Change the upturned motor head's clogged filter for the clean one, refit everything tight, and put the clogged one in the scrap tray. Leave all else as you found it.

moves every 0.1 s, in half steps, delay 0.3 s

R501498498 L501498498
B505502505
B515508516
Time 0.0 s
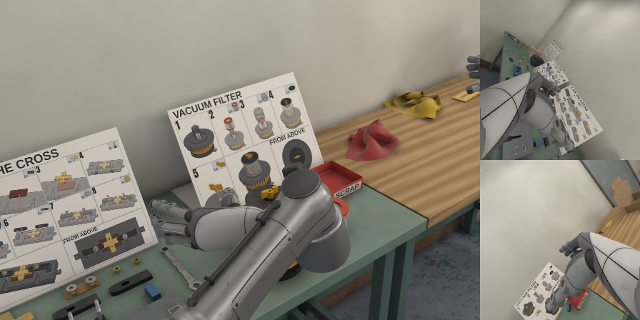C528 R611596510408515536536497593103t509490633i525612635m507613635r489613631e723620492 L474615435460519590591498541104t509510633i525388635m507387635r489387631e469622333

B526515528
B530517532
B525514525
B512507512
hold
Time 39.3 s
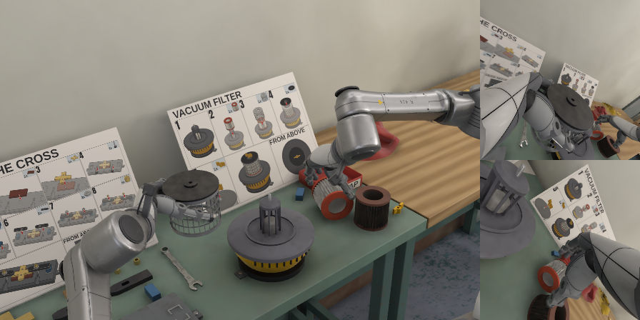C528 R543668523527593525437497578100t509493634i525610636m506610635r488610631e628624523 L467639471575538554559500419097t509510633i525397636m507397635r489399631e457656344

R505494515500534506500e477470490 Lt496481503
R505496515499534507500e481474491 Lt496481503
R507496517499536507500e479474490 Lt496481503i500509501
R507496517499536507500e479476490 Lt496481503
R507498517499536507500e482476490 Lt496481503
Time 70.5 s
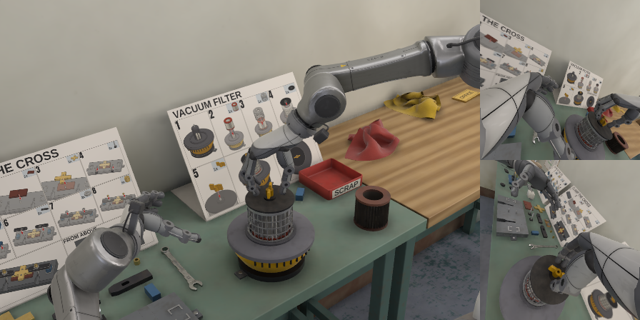C528 R506652498497600497401497512043t513520634i525579636m506579635r488579631e618587509 L461645466574540554558501419104t508521627i525376628m507376628r489375624e458657340

hold
R500498494501500498500
R490496484504500495500
R479496476505500494500
R473496474
R466498481
R456498502
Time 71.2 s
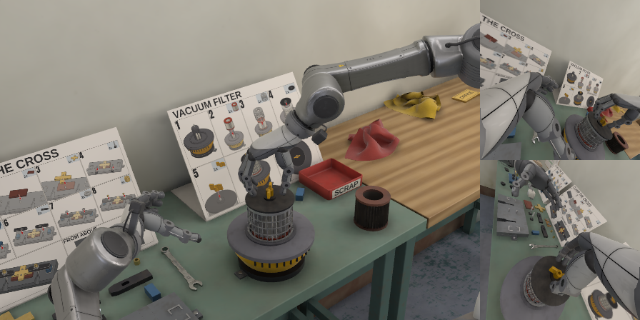C528 R504651496499600499401499512044t514520634i525581635m506580635r488581631e613585507 L461645466574540554558501419104t508521627i525376628m507376628r489375624e458657340

R459498525 L504498501
R477500544t501505499e482562524
R508498552t501506499e507582543
R543500548e538554541
R561500521e550516528
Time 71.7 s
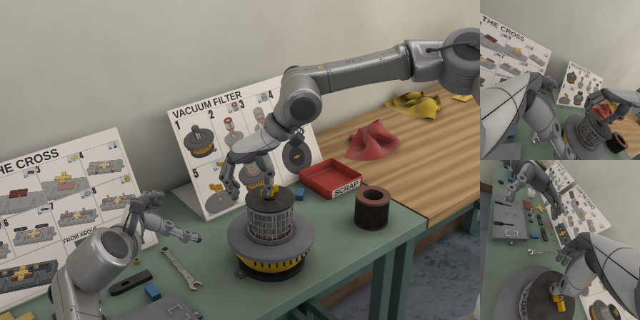C528 R494651497501600500401501512047t513518635i525581635m506580635r488581631e604592507 L461645466574540554558501419104t508521627i525376628m507376628r489375624e458657340

R558498479
R536498452t499496500
R503498439500500500500t499495501
R472500449t499495501
R450500475
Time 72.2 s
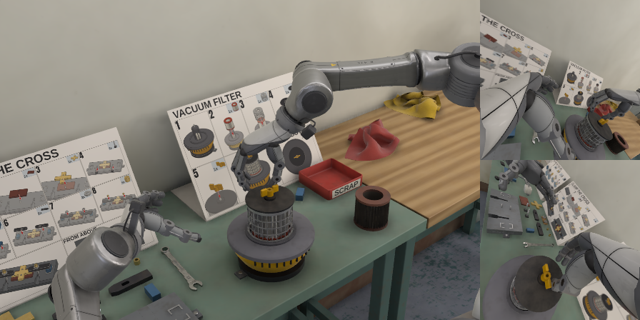C528 R504651501499600500401499512039t514525633i525581635m506581635r488581631e615596513 L462645467574540554558501419104t508521627i525376628m507376628r489375624e458657340

R448500508
R463500539t501503499
R492498554t501505499
R528498553t501506499
R552498535
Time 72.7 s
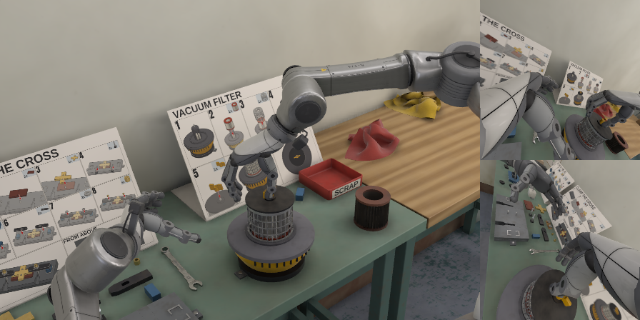C528 R495652495500600500401500512048t513516635i525581635m506581635r488581631e605598509 L461645466574540554558501419104t508521627i525376628m507376628r489375624e458657340

R562498501
R552498468t499497501
R522500445t499495501
R489498443t499495501
R459500459
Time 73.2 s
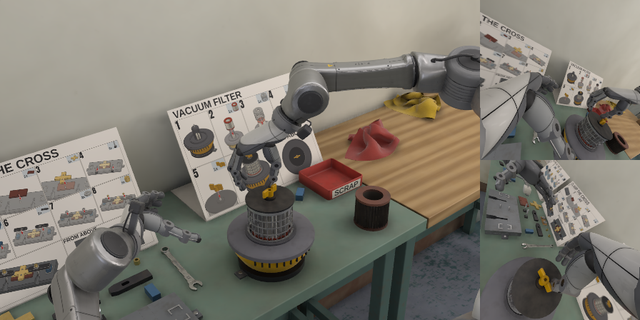C528 R503652503499600500401499513039t514525633i525581635m506581635r488581631e615598514 L461645467574540554558501419104t508521627i525376628m507376628r489375624e458657340

R448498489
R453498523
R475498547t501504500
R508500558t501506500
R539500547t501505500
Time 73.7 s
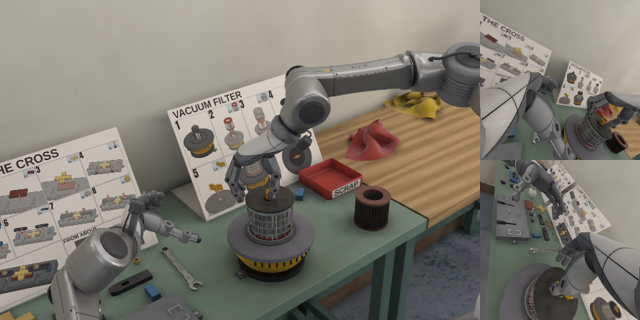C528 R496652494500600500401500512048t513516635i525581635m506581635r488581631e605598510 L461645466574540554558501419104t508521627i525376628m507376628r489375624e458657340

R559498520
R560498486t500498500
R539498455t499495500
R507500443t499495500
R474500448t499495500
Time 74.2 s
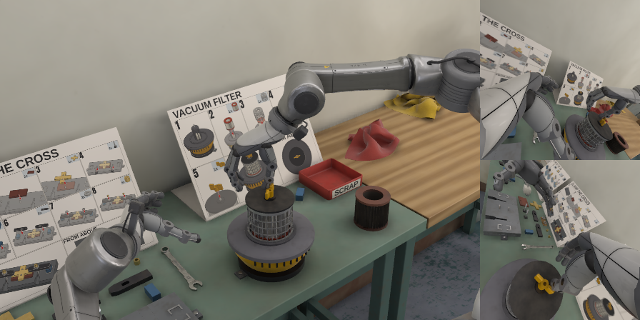C528 R503652503499600500401499512039t514525634i525581635m506581635r488581631e614599514 L461645467574540554558501419104t508521627i525376628m507376628r489375624e458657340

R453498472
R447498506
R461498535t501504499
R490500555
R522498554t501506499
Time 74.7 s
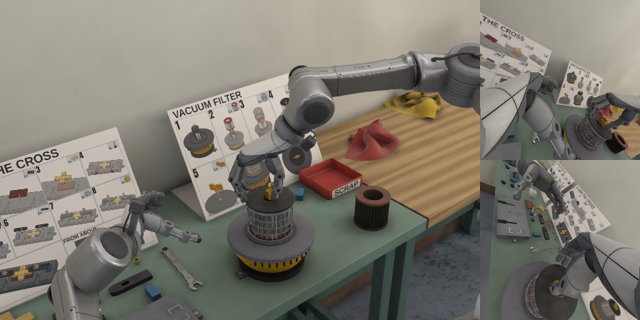C528 R498652493500600500401500512048t513516634i525581635m506581635r488581631e606599510 L461645466574540554558501419104t508521627i525376628m507376628r489375624e458657340

R551498536
R561500506t500500501
R553500469t499497501
R529498448500502500500t499495501
R495496445500504500500t499495501
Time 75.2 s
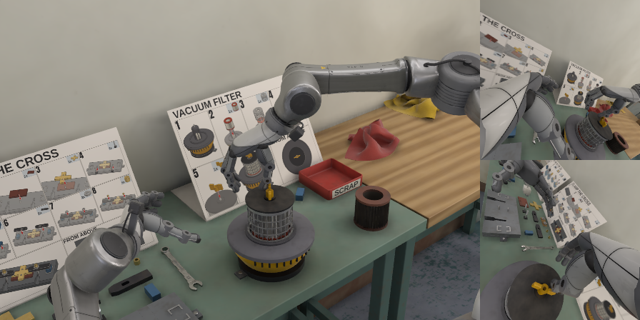C528 R500652504500600500401500513039t515525633i525581635m506581635r488581631e613601514 L461645466574540554558501419104t508521627i525376628m507376628r489375624e458657340

R470498458498506499500t499496501e457486479
R458500482498506499500
R459498504500506500500t500502500
R470498519502506501500t501504499
R485498524502508501500t501506499
